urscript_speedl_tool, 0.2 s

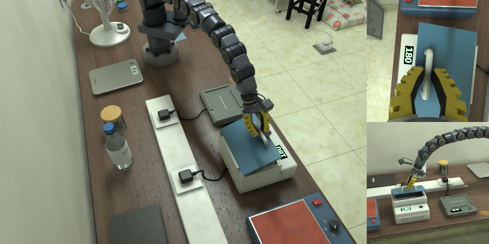R 161 675 525, 27 86 -43, -94 15 -29, 10. Camera 854, -6 76 64, 100 8 0

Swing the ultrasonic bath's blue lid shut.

speedl(in_tool([-0.047, -0.035, 0.076, -0.35, 0.01, -0.22]), a=5)
rq_move(230)
